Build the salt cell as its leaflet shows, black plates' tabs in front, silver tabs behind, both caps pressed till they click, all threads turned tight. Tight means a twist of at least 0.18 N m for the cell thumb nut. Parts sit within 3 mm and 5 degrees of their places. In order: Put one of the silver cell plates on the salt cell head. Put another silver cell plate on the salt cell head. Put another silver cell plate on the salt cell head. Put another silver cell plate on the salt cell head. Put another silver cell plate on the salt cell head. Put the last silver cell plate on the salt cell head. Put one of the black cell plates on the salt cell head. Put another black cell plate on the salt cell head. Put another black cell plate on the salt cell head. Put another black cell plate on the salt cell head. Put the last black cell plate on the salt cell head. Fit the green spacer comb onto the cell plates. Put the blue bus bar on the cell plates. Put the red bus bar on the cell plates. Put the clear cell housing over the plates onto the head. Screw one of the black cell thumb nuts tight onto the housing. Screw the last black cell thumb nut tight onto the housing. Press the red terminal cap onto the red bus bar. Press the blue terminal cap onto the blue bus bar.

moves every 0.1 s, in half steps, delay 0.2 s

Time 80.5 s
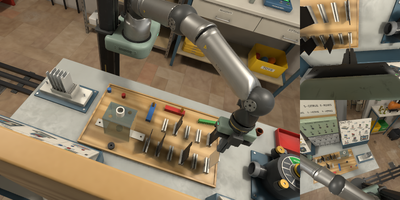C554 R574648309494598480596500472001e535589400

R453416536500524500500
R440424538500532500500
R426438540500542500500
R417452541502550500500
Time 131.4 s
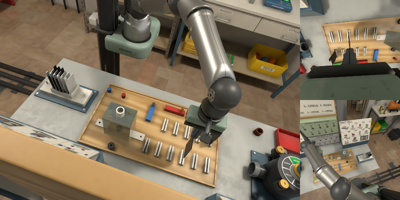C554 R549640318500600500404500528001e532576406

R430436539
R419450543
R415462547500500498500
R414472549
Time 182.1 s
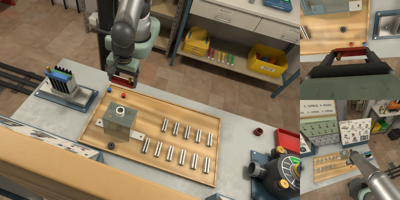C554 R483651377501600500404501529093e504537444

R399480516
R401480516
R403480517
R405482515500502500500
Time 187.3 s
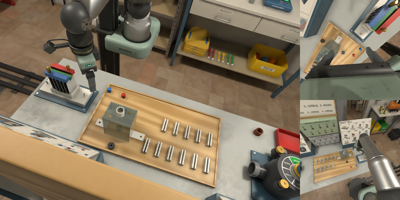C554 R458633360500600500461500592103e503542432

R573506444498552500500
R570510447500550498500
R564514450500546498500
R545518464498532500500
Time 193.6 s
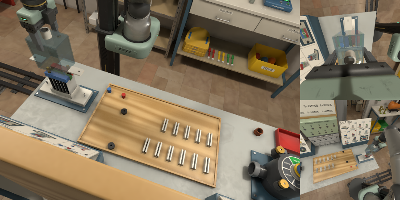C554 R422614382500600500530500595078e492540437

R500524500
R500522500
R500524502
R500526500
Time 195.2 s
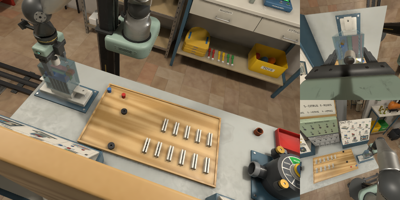C554 R422644382500600500531500595078e491546426

hold
R500502500
R500506500
R502508500
R502508500
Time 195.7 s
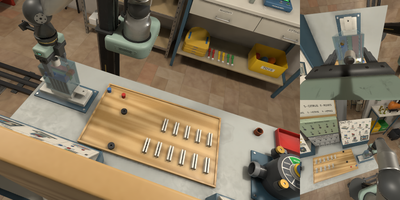C554 R422645382500600500531500595078e491546426

R500510500
R498510502
R500508502
R502508500
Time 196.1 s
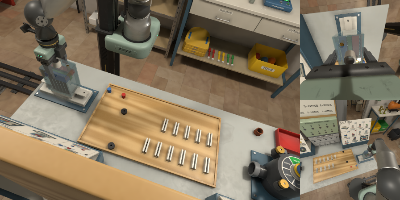C554 R422647382500600500531500595078e490547425

R500510500
R500510500
R500510500
R500508500
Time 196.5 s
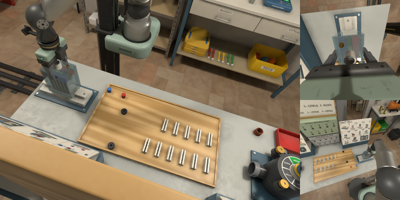C554 R422649382500600500531500595078e490548424

R500508500
R500506500
hold
hold
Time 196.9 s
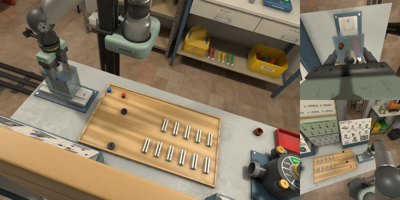C554 R422652382500600500531500595078e490548423

R500502500500500500514
hold
hold
hold
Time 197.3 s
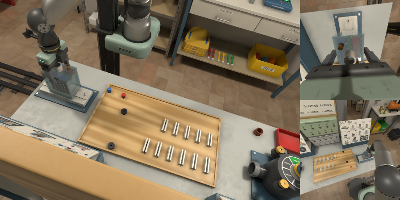C554 R422652382500600500531500595092e489549423

R500494500
R500484500
R500468500
R500450500
R500450500
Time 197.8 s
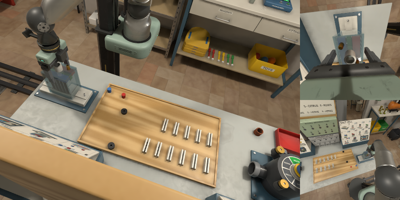C554 R422651382500600500531500595092e490548423

R500462500
R500478500
hold
hold
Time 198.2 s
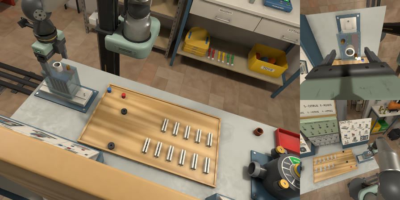C554 R422641382500600500531500595092e491545428

R500500500
hold
R500494498500498500460
R503482496500494500460
R510474489498478498467
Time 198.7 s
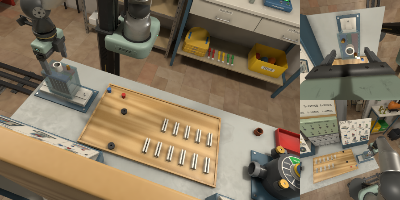C554 R422640382500600500531500595092e491545428

R519472480499458494500
R524478471499442490500
R529488466502432488500
R531496464502428488500
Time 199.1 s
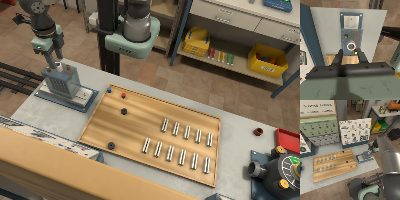C554 R425635380502600500513500599044e491543430

R534502462504428488500
R531504464506428489500
R531506464508428489500
R531510466508428489500
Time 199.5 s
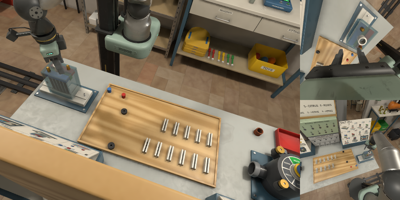C554 R431633372510599505460499592044e488545428

R533510464509428491500
R533510464511428493500
R533512464511428495500
R531514464511428495500
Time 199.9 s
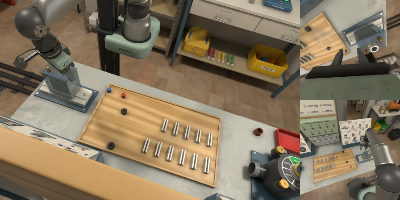C554 R438635364511598518417499556044e486551421

R531514464512428498500
R531516464512428500500
R533514464512428502500
R531514464512428504500
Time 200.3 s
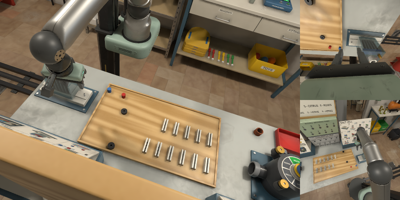C554 R445638356501595531400500503044e488556414

R533516464511428506500
R531514464509428507500
R531514464509428507500
R531516464509428509500
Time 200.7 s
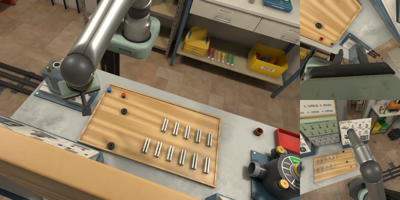C554 R453641348480592534414500449044e494560409

R533518464507428511500
R533516464505428511500
R533516464502428512500
R531518464500428512500
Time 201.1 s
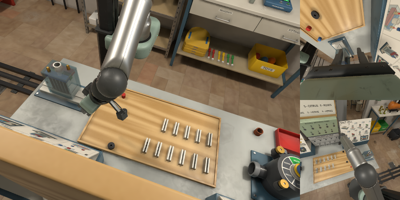C554 R460645340458588522454500411044e501560409

R531520466500426512500
R531524464498426512500
R533526464496428512500
R533530464494428511500
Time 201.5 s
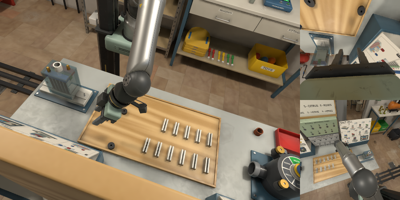C554 R467649332444583495509500400044e507557414

R531534464492428511500
R529544466491432509500
R527554469491438507500
R519556478494454503500
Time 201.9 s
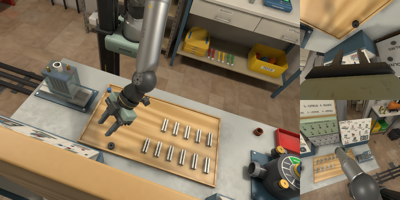C554 R474656324449577462561501421044e511555417

R512546490496476501500
R503530494498490502500
R501514496
hold
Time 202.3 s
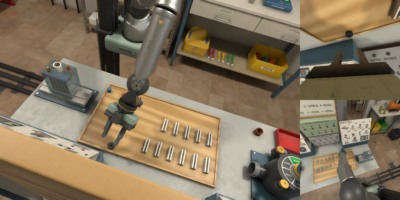C554 R478667319464573443584500446044e525562413

hold
R500500500
hold
hold
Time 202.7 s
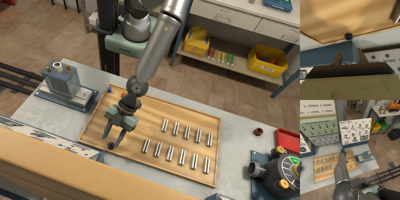C554 R479669318464573442585500448044e529565413

hold
R500510500
R500520502
R500528500
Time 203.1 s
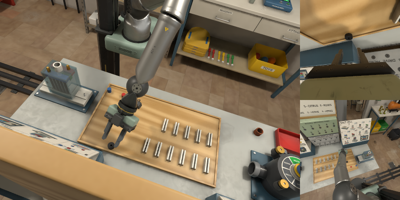C554 R478669318464573442585500447044e530565413

R498532500
R498534500
R500532500
R502528500
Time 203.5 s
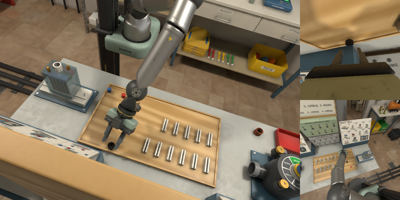C554 R478676319464573442585500447044e537573410

R500522500
R500512500
hold
hold
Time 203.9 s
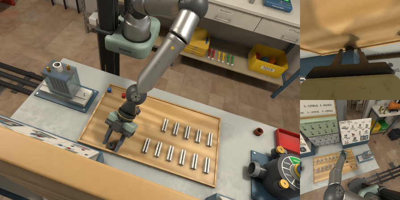C554 R478682319464573442585500447044e542581408

R500500500500500500460
R500500500500500500460
R500500500500500500461
hold
R500498500
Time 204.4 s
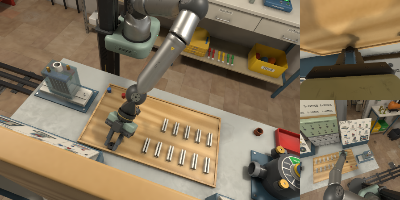C554 R478682319464573442585500447027e542581408

R500488500502500498500
R498478502
R493466505505504497500
R493454507509508495500e349394513
R487438508507512495500e335400523
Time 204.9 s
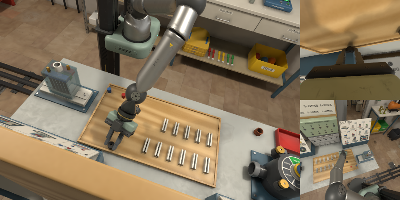C554 R478679319464574443585500447027e538577409

R473426522507528493500e370426534
R458424537507546493500e414448536
R444438553507560493500
R437456560505570497500
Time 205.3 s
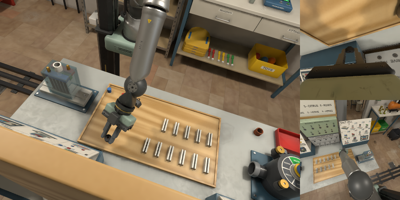C554 R475666322460578451578500437027e509557414

R433466561502576498500
R431472563502576500500
R429472563500576500500
R431472563500576500500
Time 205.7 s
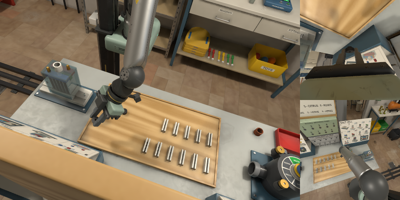C554 R461655334445581478537500407027e503552418

R431472563502576500500
R431472563502576500500
R431472561500576500500
R429470561500576500500
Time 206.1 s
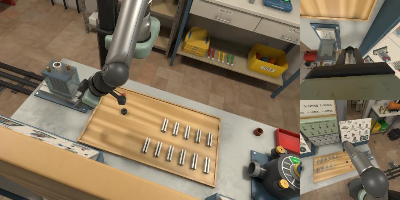C554 R446648348442581511481500402027e499554416

R431472561502574500500
R431472561502574500500
R431470563500574500500
R431470563500574500500
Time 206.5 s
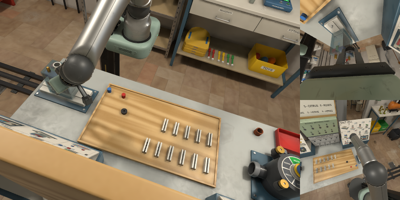C554 R431641362458581541430500429027e491557412

R433470561502572500500
R433472561502572500500
R433474561500574500500
R433482559500572500500
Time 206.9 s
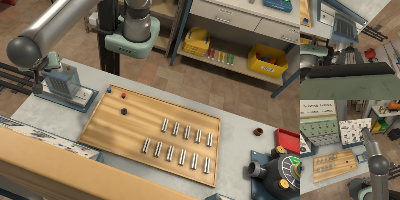C554 R416634375487580558402500478027e477563410

R444508553502564498500
R456534542504554499500
R474554527506534499500
R492564511505516497500
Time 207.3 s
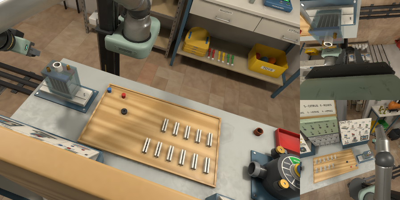C554 R402632388519580557405500532027e460570411

R504566501504506499500
R504564499504502499500
R506564497504500499500
R506562497504500499500
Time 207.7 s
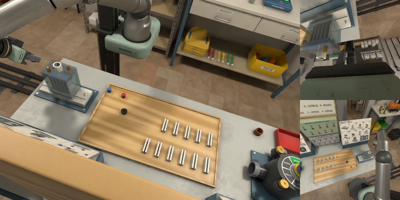C554 R399645392530577556412500548027e453577409

R508562497505500497500
R506562497
R506552499502500498500
R504540499
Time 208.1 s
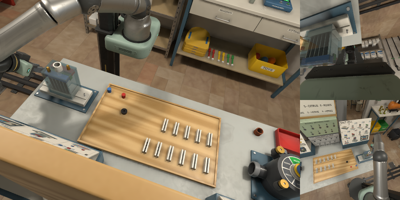C554 R400659391532574559412500548027e451585406

R502524498
R500510500
hold
hold
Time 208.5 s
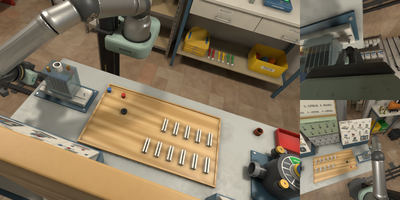C554 R401668391533573559412500548027e450590404

hold
hold
R500500498502500500500
hold
hold
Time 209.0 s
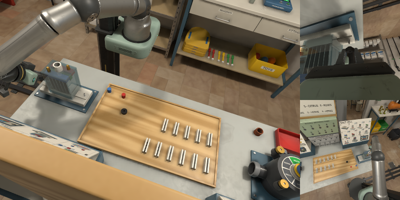C554 R401668391533574559412500548027e450590404

hold
R500502502
R500506500
R502508500
R502510500
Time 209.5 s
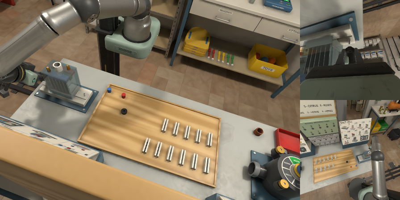C554 R401668391533573560412500548027e450590404

R500510500
R500510500498500500500
R500510500
R500510500
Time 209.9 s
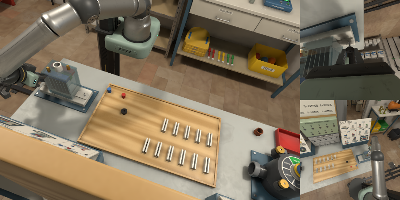C554 R401671391533573560412500548027e450591403

R500510500
R500510500
R500508500
R500510500
